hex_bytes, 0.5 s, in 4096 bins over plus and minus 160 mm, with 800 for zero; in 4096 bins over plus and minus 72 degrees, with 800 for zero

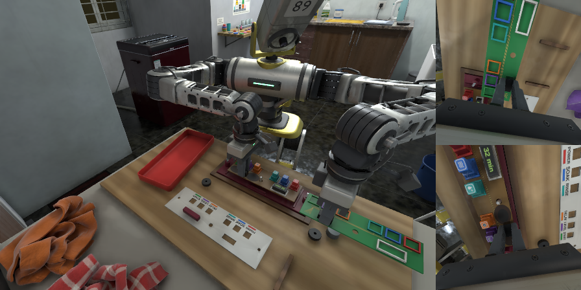R 64 445 469, 0 100 0, -60 0 -80, 14. L 216 387 269, 0 100 -1, -60 -1 -80, 14. Base. Camera 508, -2 60 80, 100 3 0

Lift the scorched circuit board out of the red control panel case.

814A4D6E3800800800ECA8018008008007FA7FBECB800800800
